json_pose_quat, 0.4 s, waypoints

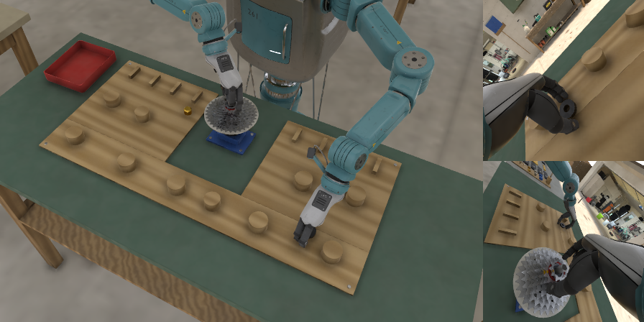R 502 139 143, 0 2 -100, 47 88 2, 41, tips 15 8 125, 15 85 126, 6 43 74. L 631 484 15, 0 0 -100, -100 -8 0, 51, tips 15 -14 124, 24 -80 126, 6 -80 125. Base. Camera 1160 662 960, -50 -36 -79, -61 79 2
{"right": {"position": [0.502, 0.139, 0.143], "rotation": [0.002, -0.242, -0.970, -0.009], "gripper": 0.041, "thumb": [0.015, 0.008, 0.125], "index": [0.015, 0.085, 0.126], "middle": [0.006, 0.043, 0.074]}, "left": {"position": [0.631, 0.484, 0.015], "rotation": [0.000, 0.736, -0.677, 0.000], "gripper": 0.051, "thumb": [0.015, -0.014, 0.124], "index": [0.024, -0.080, 0.126], "middle": [0.006, -0.080, 0.125]}, "base": [0.000, 0.000, 0.000]}

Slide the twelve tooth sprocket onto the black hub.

{"right": {"position": [0.504, 0.141, 0.143], "rotation": [0.030, -0.028, -0.999, 0.001], "middle": [0.006, 0.043, 0.073]}, "left": {"gripper": 0.052}}
